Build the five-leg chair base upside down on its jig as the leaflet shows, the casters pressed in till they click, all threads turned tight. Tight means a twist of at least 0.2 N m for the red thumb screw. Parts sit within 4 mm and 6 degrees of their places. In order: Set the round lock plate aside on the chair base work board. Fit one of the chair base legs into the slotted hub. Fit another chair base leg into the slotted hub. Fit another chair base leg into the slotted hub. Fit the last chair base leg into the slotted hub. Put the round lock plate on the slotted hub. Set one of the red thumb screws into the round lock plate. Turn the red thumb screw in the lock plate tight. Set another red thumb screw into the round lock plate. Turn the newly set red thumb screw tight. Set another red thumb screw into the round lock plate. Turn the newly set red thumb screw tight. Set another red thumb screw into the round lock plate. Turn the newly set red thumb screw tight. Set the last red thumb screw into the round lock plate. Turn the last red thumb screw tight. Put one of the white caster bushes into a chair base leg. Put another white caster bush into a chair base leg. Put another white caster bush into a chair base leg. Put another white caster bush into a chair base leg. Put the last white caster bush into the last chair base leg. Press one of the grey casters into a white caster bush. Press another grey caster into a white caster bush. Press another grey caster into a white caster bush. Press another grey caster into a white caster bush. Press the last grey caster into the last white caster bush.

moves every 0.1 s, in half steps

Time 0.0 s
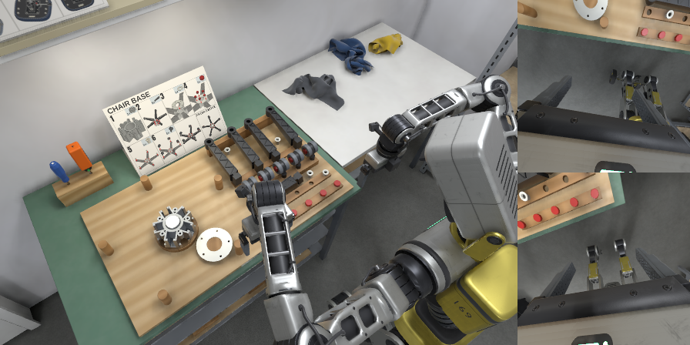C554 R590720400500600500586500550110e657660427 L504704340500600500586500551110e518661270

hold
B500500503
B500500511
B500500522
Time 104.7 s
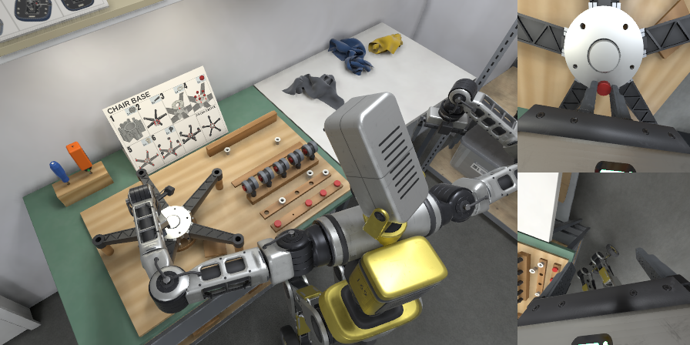C554 R645720435500600500595500470110e695693392 L419755372500600500557500418024e450694307

L502502502500618500500
L502502502500618500500
L502502502500618500500
L502502500500618500500
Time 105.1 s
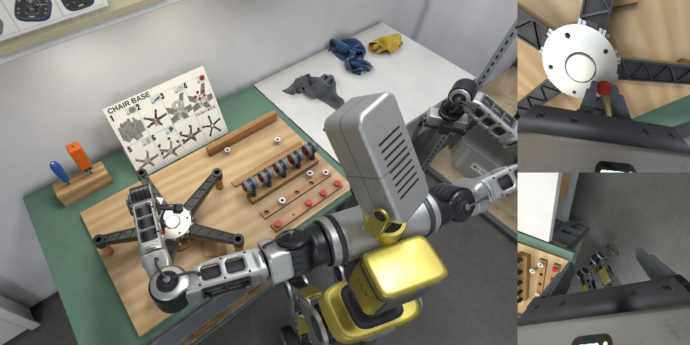C554 R645720435500600500595500470110e695693392 L419755372500600500471500404024e450694307

L502502500500612500500
L502500500500588500500
L502500500500558500500
L502500500500530500500
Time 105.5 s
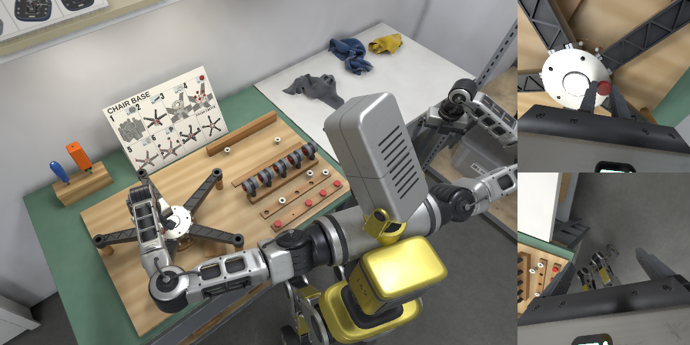C554 R645720435500600500595500470110e695693392 L419755372500600500423500436024e450694307

hold
hold
L502500500500500500510
L502500500500500500508
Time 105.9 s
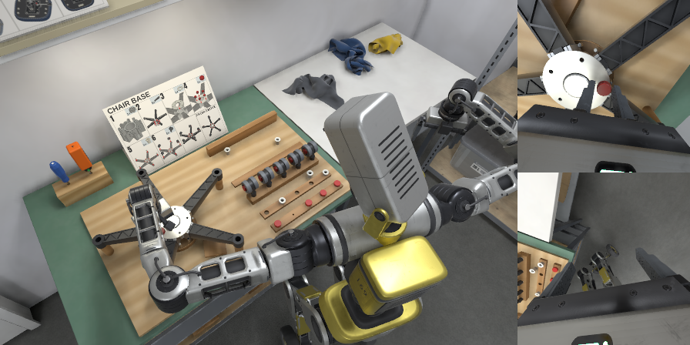C554 R645720435500600500595500470110e695693392 L419755372500600500422500437031e450694307

L500500500
L498500500500498500500
L498500500500494500500
L500500500500470500500
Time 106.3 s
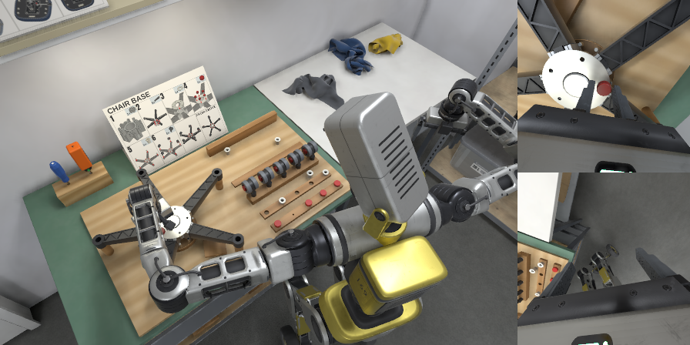C554 R645720435500600500595500470110e695693392 L419755372500600500425500434032e450694307

L500500500500440500500
L500500500500412500500
L500500500500392500500
L500500500500384500500
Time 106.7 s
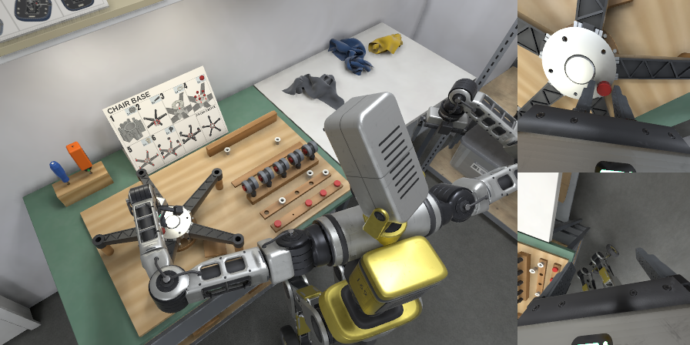C554 R645720435500600500595500470110e695693392 L419755372500600500486500401032e450694307

L500500500500382500500
L500500500500382500500
L500500500500384500500
L500500500500384500500
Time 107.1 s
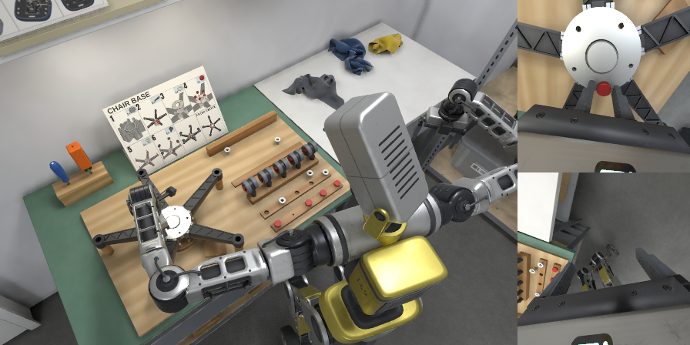C554 R645720435500600500595500470110e695693392 L419755372500600500569500427032e450693307

L500500500500382500500
L500500500500382500500
L500500500500384500500
L500500500500384500500
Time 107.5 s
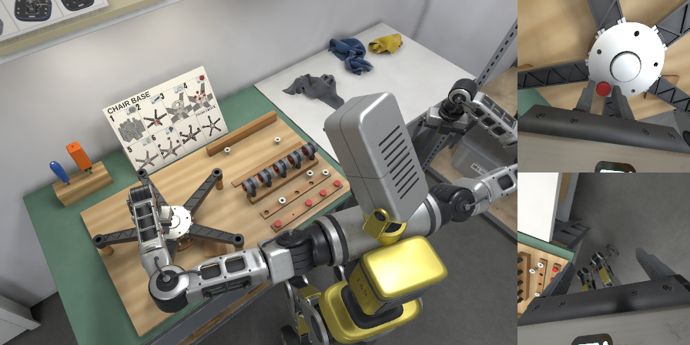C554 R645720435500600500595500470110e695693392 L419755372500600500600500508032e450693307

L500500500500382500500
L500500500500382500500
L500500500500384500500
L500500500502384500500
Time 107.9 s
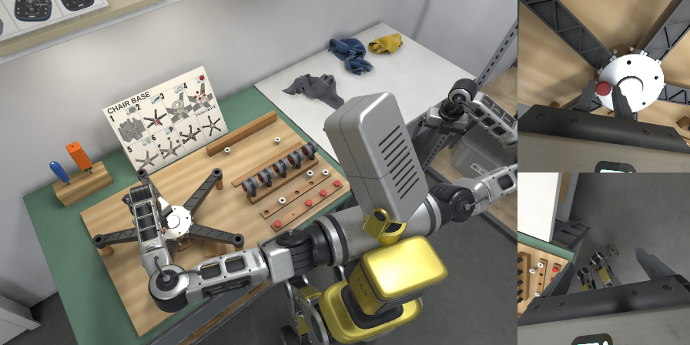C554 R645720435500600500595500470110e695693392 L419755372500600500556501583032e450693307

L500500500502382500500
L500500500500382498500
L500500500500388498500
L500500500500414500500
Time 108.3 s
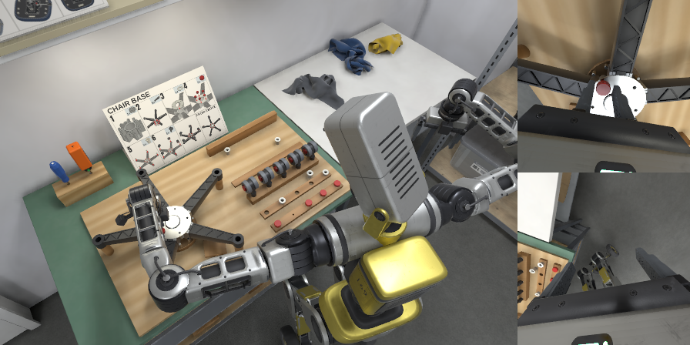C554 R645720435500600500595500470110e695693392 L419755372500600500475500597032e450693307

L500500500500442500468
L500500500500470500500
hold
hold
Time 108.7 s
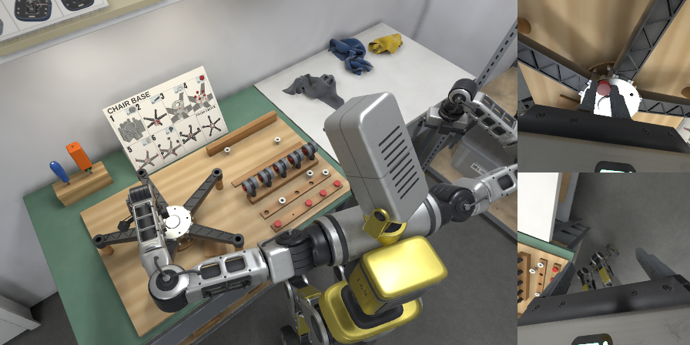C554 R645720435500600500595500470110e695693392 L419755372500600500457500590024e450693307

L500500500500506500500
L500500500500530500500
L500500500500560500500
L500500500500588500500
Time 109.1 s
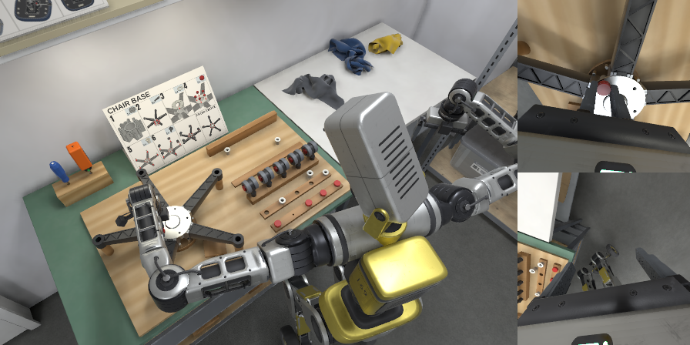C554 R645720435500600500595500470110e695693392 L419755372500600500488500599024e450693307

L500500500500608500500
L500500500500616500500
L500500500500616500500
L500500502500616500500e498504498
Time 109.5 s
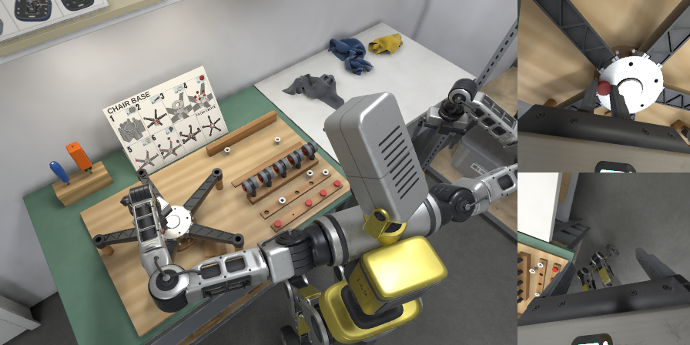C554 R645720435500600500595500470110e695693392 L419755372500600500568500573024e450693307

L500500502500618500500
L500500502500618500500
L500500502500618500500
L500500502500618500500
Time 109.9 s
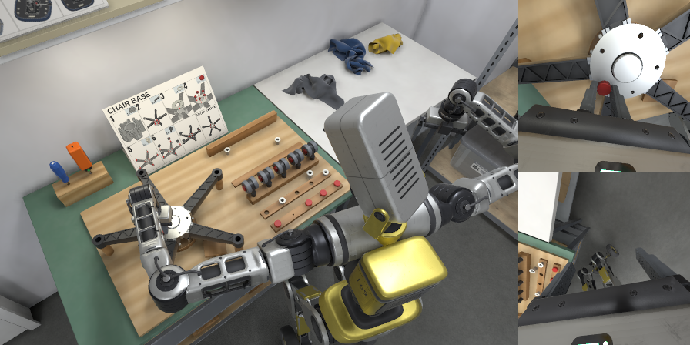C554 R645720435500600500595500470110e695693392 L419755372500600500600500492024e450693307

L502500502500618500500
L502500502500616500500
L502500502500616500500
L502500502500618500500
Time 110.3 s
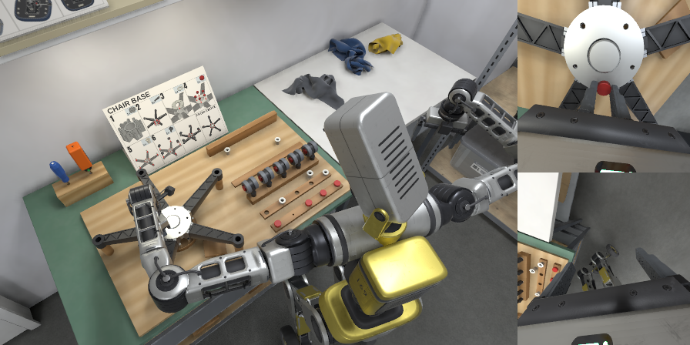C554 R645720435500600500595500470110e695693392 L419755372500600500557500418024e450693307

L502500502500618500500
L502500500500618500500
L502500500500618500500
L502500500500618500500
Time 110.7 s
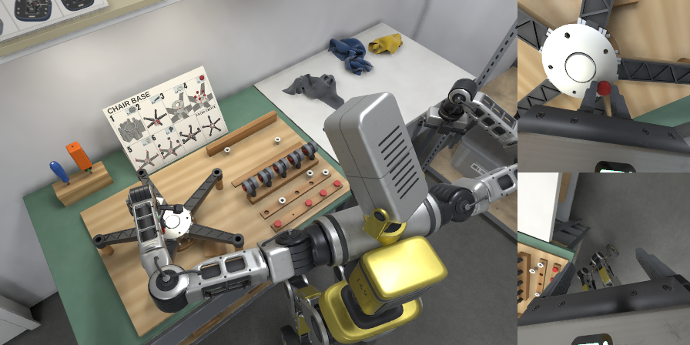C554 R645720435500600500595500470110e695693392 L419755372500600500471500404024e450693307

L502500500500612500500
L502500500500588500500
L502500500500558500500
L502500500500528500500
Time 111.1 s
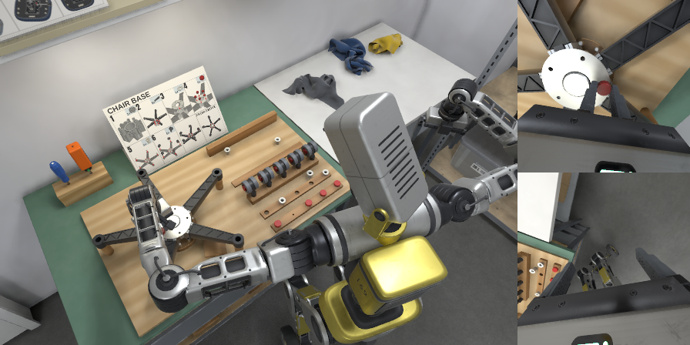C554 R645720435500600500595500470110e695693392 L419755372500600500423500436024e450693307

hold
L502500500500502500500
hold
hold
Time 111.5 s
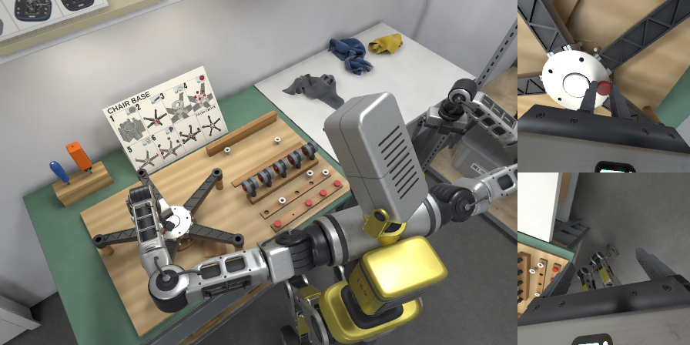C554 R645720435500600500595500470110e695693392 L419755372500600500422500437024e450693307

L502500500500498500510
L502500500500498500508
hold
hold
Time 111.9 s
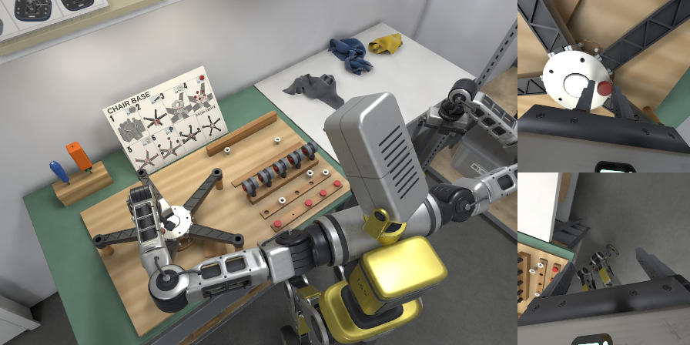C554 R645720435500600500595500470110e695693392 L419755372500600500422500437032e450693307

L498500500500496500500
L500500500500470500500
L500500500500440500500
L500500500500412500500
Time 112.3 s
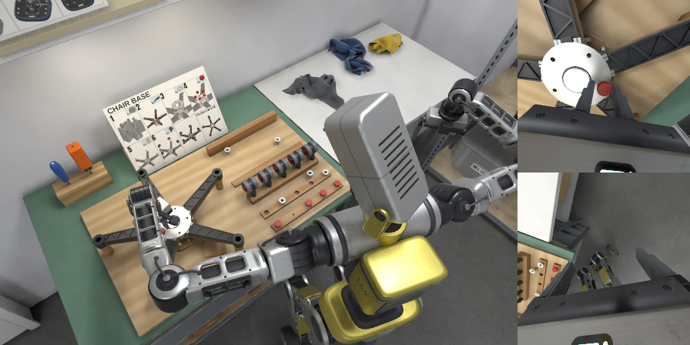C554 R645720435500600500595500470110e695693392 L419755372500600500446500416032e450693307

L500500500500392500500
L500500500500384500500
L500500500500384500500
L500500500500384498500
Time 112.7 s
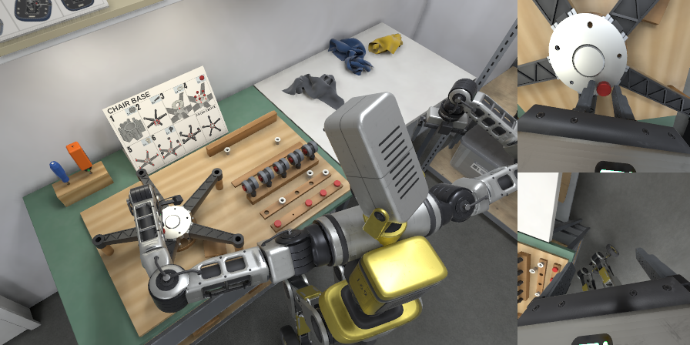C554 R645720435500600500595500470110e695693392 L419755372500600500530500405032e450692307

L500500500500382498500
L500500500500382500500
L500500500500382500500
L500500500500384500500
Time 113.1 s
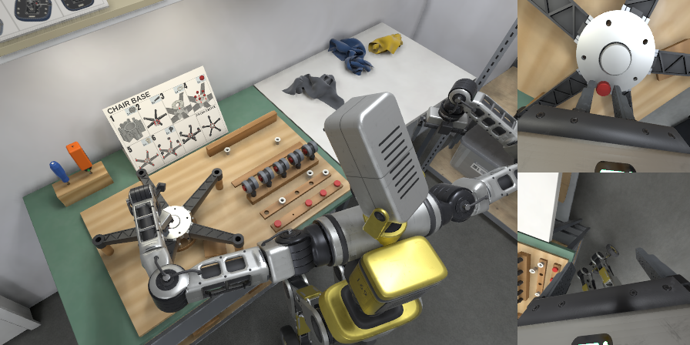C554 R645720435500600500595500470110e695693392 L419755372500600500593500464032e450692307

L500502500500384500500
L500502500500382500500
L500500500500382498500
L500498500500384498500
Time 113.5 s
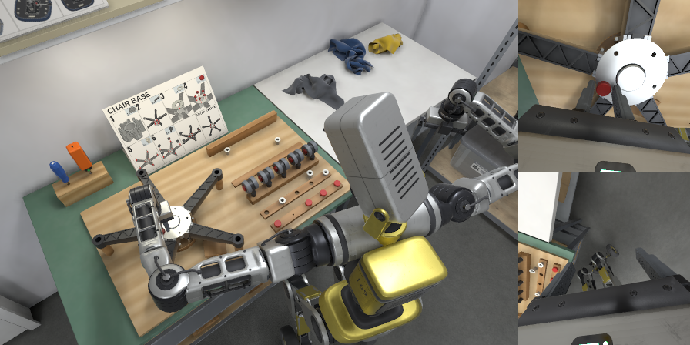C554 R645720435500600500595500470110e695693392 L419756372500600500586500550032e450692307

L500500500500384500500
L500500500500382500500
L500500500500382500500
L500500500500382500500
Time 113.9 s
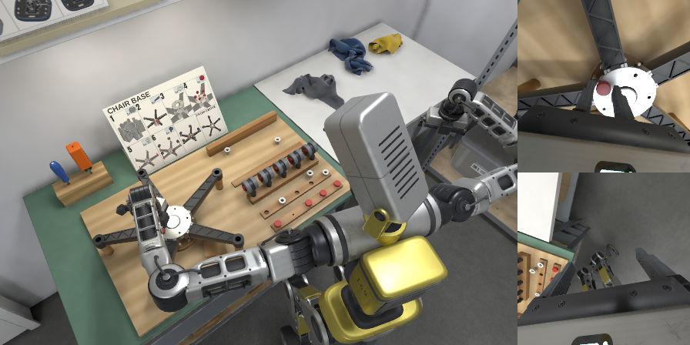C554 R645720435500600500595500470110e695693392 L419756372500600500514500599032e450692307

L500500500500388500500
L500500500500414500500
L500500500500442500468
L500500500500470500500
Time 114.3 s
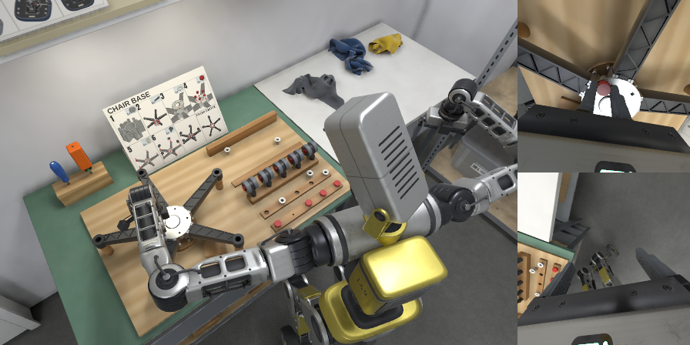C554 R645720435500600500595500470110e695693392 L419756372500600500458500591024e450692307

hold
hold
L500500500502506500500
L500500500502530500500
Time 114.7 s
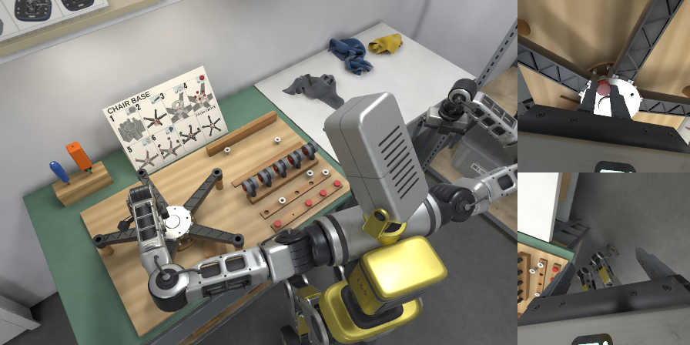C554 R645720435500600500595500470110e695693392 L419756372500600500461500592024e450692307

L500500500500560500500
L500500500500588500500
L500500500500608500500
L500500500500616500500
